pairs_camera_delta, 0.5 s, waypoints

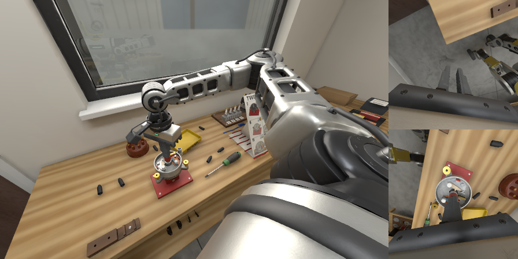R -97 84 452, 0 79 61, -90 -26 34, 0. L -418 307 122, 1 79 61, 100 4 -6, 16. Base. Head -45 38. Camera 504, 0 -79 -61

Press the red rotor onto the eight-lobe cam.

R: position x=+0 y=+15 z=+13 rotation rx=+0.1 ry=+0.0 rz=+0.0 | L: position x=+0 y=+0 z=+0 | base forward=+0 left=+0 turn_left=+0.0
